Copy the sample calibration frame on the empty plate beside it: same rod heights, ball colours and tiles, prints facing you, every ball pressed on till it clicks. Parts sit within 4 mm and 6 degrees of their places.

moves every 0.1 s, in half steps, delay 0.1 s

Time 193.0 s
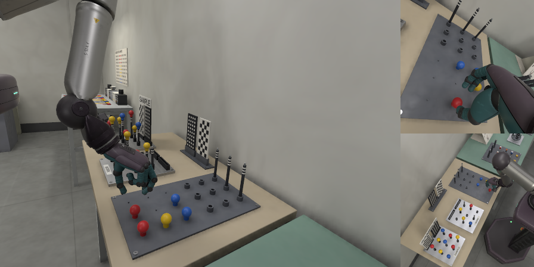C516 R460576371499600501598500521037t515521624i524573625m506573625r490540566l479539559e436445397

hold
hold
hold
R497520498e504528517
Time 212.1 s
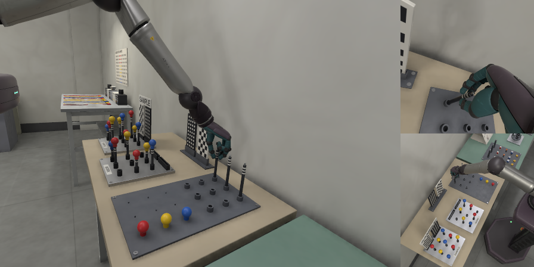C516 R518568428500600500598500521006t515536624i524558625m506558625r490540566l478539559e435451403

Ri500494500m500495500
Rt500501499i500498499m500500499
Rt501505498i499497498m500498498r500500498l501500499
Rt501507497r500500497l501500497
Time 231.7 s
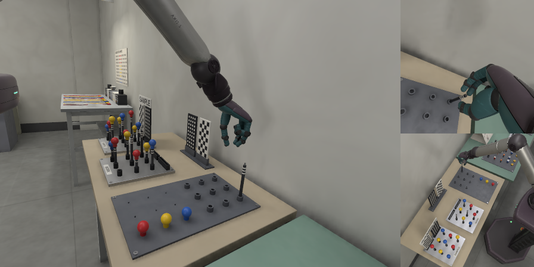C516 R531548401499600500596501528018t515530625i524564625m506563625r491540566l479539559e444436367

R546540477501516498500
R522534488
hold
R499508497
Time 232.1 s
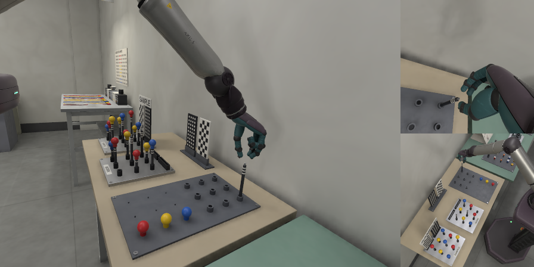C516 R537554398500600500598500521018t515530625i524564625m506563625r491540566l479539559e448443369

hold
hold
hold
R497540501
R497574501t500502500
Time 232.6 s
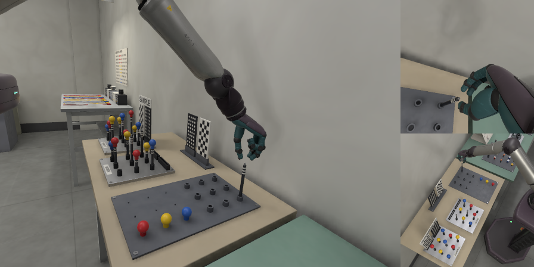C516 R537555398500600500598500521018t515530625i524564625m506563625r491540566l479539559e448444369

R496586500t501506498i500498499m500498499r499500499l500500499
R498562499t500501500i500499500m501500500r499500500l500500501
R498532496t500504499i500498500m500498500l500500499
Rt500504499i500498500m500498500r500500497l500500498
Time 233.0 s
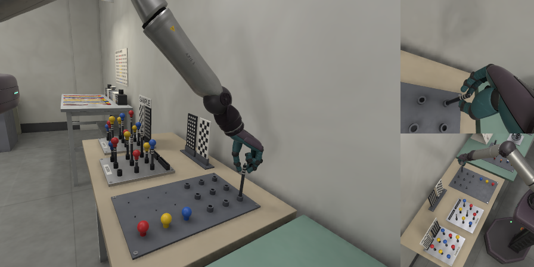C516 R537567398500600500598500521014t515533624i524562625m507563625r490540565l479539559e451452372

R498500499
Rt500499500i500499500m500499500r500500501l500500501
Rt500502500i500498500m500498500r500500501l501500500
Rt500500501i500496500m500496500r500500503l501500502
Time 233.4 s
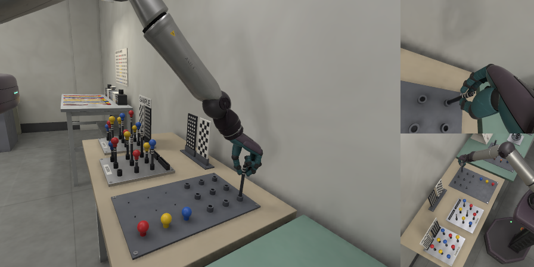C516 R537568398500600500598500521010t515536623i524560625m506560625r490540565l478539558e451453372

Rt500501501i500496500
Rt500501501i500496500m500496500
Rt500503500i500496500m500496500
Rt500504500i500496500m500496500
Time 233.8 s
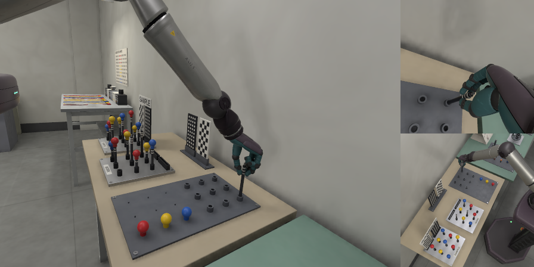C516 R537568398500600500598500521004t515537624i524556625m506556625r490540566l479539559e451453372

Rt500501500i500498500m500501500
Rt500504498i499499499m500499499r500500499
Rt501507498i499498499m500498499r500500497l500500497
Ri499497499m500496499
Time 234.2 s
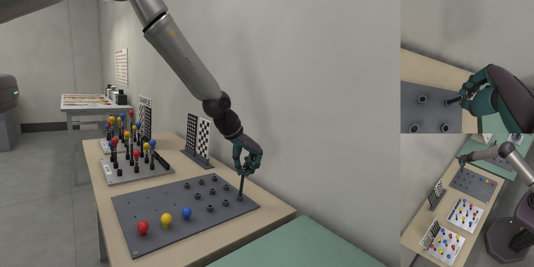C516 R537568398500600500598500521002t515538624i524555625m506556625r490540565l479539559e451453372

Rt501505499r500500497
Rr500500497l500500498
Rl500500498
Rr500501498l500501498
hold
R498496499r500501498l500501498
